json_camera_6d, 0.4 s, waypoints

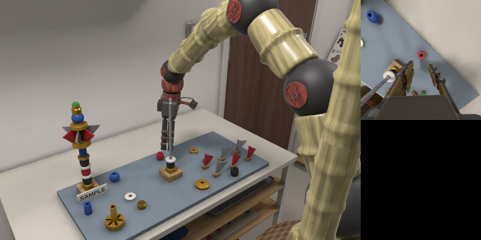R -45 82 1168, -8 89 44, 12 -43 89, 44. Base. Camera 1471, 1 -90 -44
{"arm": {"position": [-0.045, 0.082, 1.168], "rotation": [-0.990, -0.122, 0.075, 0.121, -0.430, 0.895], "gripper": 0.044}, "base": [0.000, 0.000, 0.000]}

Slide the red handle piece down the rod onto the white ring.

{"arm": {"position": [-0.079, 0.099, 1.183], "rotation": [-0.992, -0.065, 0.104, 0.122, -0.442, 0.888], "gripper": 0.044}, "base": [-0.001, 0.000, 0.000]}
